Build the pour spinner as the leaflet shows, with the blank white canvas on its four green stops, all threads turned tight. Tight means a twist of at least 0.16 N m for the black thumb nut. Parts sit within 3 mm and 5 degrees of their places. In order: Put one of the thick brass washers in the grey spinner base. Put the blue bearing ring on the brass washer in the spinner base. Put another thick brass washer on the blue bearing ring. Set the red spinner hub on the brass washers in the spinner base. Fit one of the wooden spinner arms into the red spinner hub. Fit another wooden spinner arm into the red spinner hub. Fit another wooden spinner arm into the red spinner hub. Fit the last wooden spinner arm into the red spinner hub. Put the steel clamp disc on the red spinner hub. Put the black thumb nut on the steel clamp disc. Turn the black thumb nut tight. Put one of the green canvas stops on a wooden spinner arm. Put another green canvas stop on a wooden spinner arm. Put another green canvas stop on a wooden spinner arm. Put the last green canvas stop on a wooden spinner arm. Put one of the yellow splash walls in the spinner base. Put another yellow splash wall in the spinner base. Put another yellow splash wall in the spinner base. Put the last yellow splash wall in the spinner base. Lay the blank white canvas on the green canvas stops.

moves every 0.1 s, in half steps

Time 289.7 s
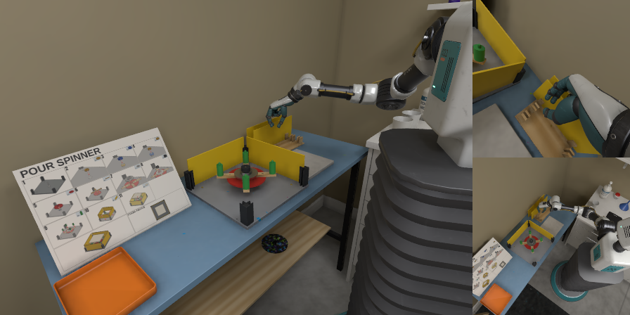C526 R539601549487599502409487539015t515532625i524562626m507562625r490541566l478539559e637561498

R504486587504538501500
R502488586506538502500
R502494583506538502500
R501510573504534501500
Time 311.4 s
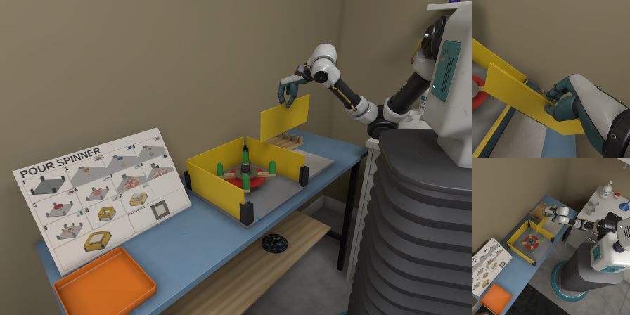C526 R545568510490598516431481570000t516539624i524555625m506554625r490543556l478542551e624580479

B501507500
B503519501
B504534502
B506546503
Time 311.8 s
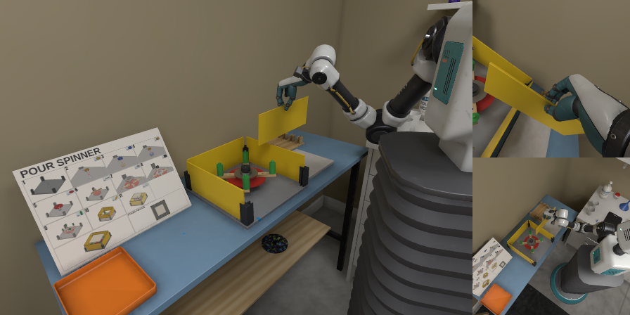C526 R541569501490598516431482570000t516539624i524555625m506554625r490543556l478542551e619581470

B507554503
B508560503
B508561503
B508559503
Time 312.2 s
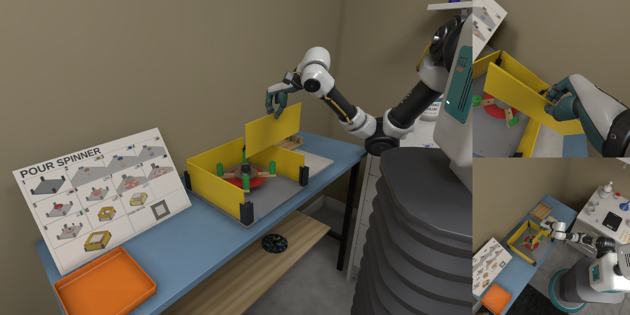C526 R529568475490598516430481569000t516539624i524555625m506554625r490543556l478542551e609581448

B507554503
B506546502
B504534502
R473498480 B503520501
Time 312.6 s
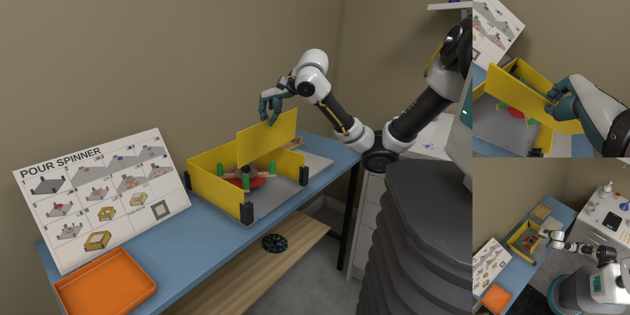C526 R521568457490598516430482569000t516539624i524555625m506554625r490543556l478542551e595583425

R485502494
hold
hold
hold
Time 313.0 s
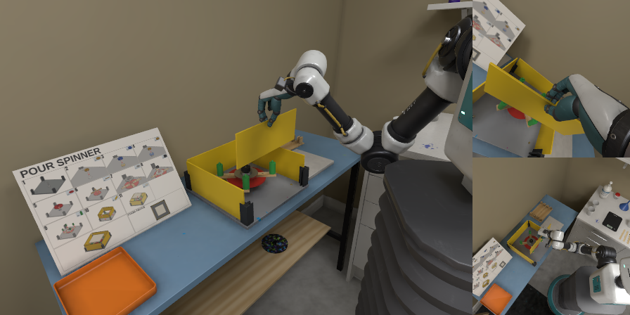C526 R522568460490598515430482569000t516539624i524555625m506554625r490543556l478542551e595583423

hold
R480496480502500501500
hold
hold
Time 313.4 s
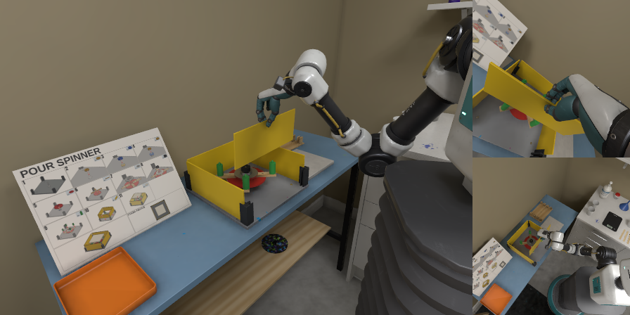C526 R521568457489598516430481569000t516539624i524555625m506554625r490543556l478542551e593584421

hold
hold
R508504469500502497500
R522510442500502493500
